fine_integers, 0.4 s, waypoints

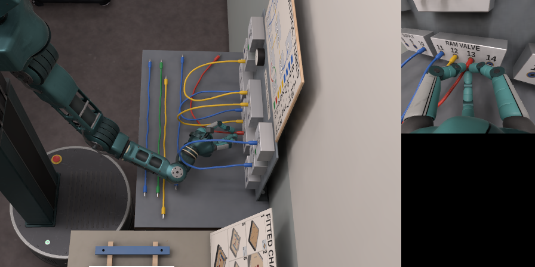R 644 -5 903, 89 39 -24, 22 -82 -53, 7, tips 0 -13 151, 9 5 150, -10 6 151. Base. Camera 426 -769 2428, 7 45 -89, 100 -3 6
64439,-534,90282,-20892,1740,-14497,725,0,-1335,15142,913,527,15040,-1029,594,15116,0,0,0

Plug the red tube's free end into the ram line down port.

63684,-1606,91228,-20908,1785,-14518,2193,0,-1905,15209,1579,890,15227,-1632,985,15199,27,0,-3
